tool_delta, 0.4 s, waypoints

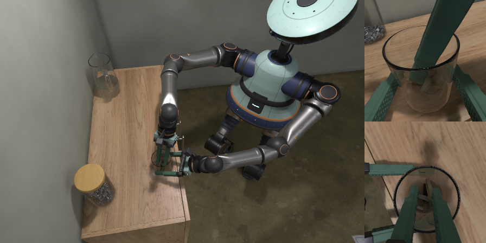R -75 853 425, -15 91 -39, -93 0 37, 20. L -80 882 429, -91 37 19, 20 0 98, 74. Camera 917, 1 80 59, 100 -1 0

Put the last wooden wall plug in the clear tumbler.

R507500475 L500500500500500500493
